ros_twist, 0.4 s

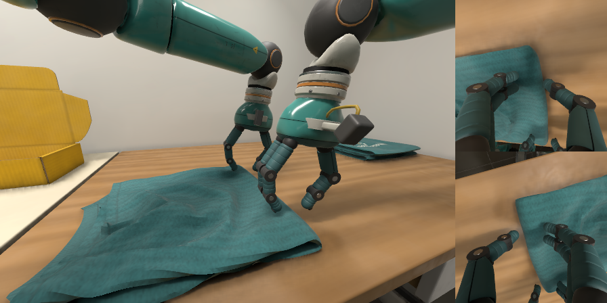R 415 -99 47, -2 14 -99, -11 98 14, 39, tips 0 -29 146, 12 28 147, -12 28 147. L 573 -45 48, -2 15 -99, 10 -98 -15, 40, tips 0 29 145, 12 -28 146, -12 -28 146. Base. Head 0 15. Camera 192 0 183, 97 0 -26, 0 -100 0

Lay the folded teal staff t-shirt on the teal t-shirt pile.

right_twist: {linear: {x: 0.000, y: -0.001, z: -0.041}, angular: {x: -0.02, y: 0.00, z: 0.00}}
right_gripper: {position: 0.043}
right_thumb: {thumb_x: 0.000, thumb_y: -0.004, thumb_z: 0.000}
right_index: {index_x: 0.000, index_y: 0.003, index_z: 0.000}
right_middle: {middle_x: 0.000, middle_y: 0.000, middle_z: 0.000}
left_twist: {linear: {x: 0.001, y: -0.001, z: -0.041}, angular: {x: -0.02, y: 0.00, z: 0.00}}
left_gripper: {position: 0.043}
left_thumb: {thumb_x: 0.000, thumb_y: 0.003, thumb_z: 0.000}
left_index: {index_x: 0.000, index_y: -0.002, index_z: 0.000}
left_middle: {middle_x: 0.000, middle_y: -0.002, middle_z: 0.000}
cmd_vel: {linear: {x: 0.000, y: 0.000}, angular: {z: 0.000}}
head: {pan: 0.00, tilt: 0.00}
